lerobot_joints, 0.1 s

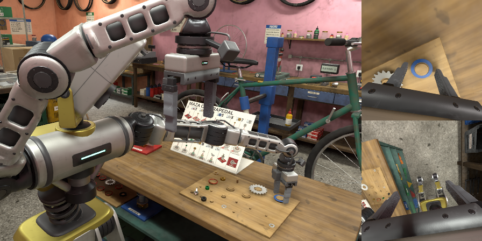R joints 150 -12 -132 38 -16 112 -138, 403 27 497, 0 0 -100, 0 -100 0, 110. L joints 67 64 -71 32 -94 81 16, 412 656 31, 0 0 -100, 76 -65 0, 64. Torso joints 406. Base. Camera 716 -407 661, -59 75 -31, 78 62 3
{"right_j1.pos": 150.0, "right_j2.pos": -12.4, "right_j3.pos": -131.8, "right_j4.pos": 38.5, "right_j5.pos": -15.5, "right_j6.pos": 111.6, "right_j7.pos": -138.1, "right_grip.pos": 100, "left_j1.pos": 66.9, "left_j2.pos": 64.1, "left_j3.pos": -70.9, "left_j4.pos": 31.9, "left_j5.pos": -93.9, "left_j6.pos": 80.7, "left_j7.pos": 16.2, "left_grip.pos": 58, "t1.pos": 405.7, "forward.pos": 0.0, "left.pos": 0.0, "turn_left.pos": 0.0}

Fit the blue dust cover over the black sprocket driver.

{"right_j1.pos": 149.9, "right_j2.pos": -12.4, "right_j3.pos": -131.8, "right_j4.pos": 38.4, "right_j5.pos": -15.6, "right_j6.pos": 111.6, "right_j7.pos": -138.1, "right_grip.pos": 100, "left_j1.pos": 66.6, "left_j2.pos": 63.7, "left_j3.pos": -70.9, "left_j4.pos": 31.2, "left_j5.pos": -93.7, "left_j6.pos": 80.3, "left_j7.pos": 15.9, "left_grip.pos": 58, "t1.pos": 405.8, "forward.pos": 0.0, "left.pos": 0.0, "turn_left.pos": 0.0}
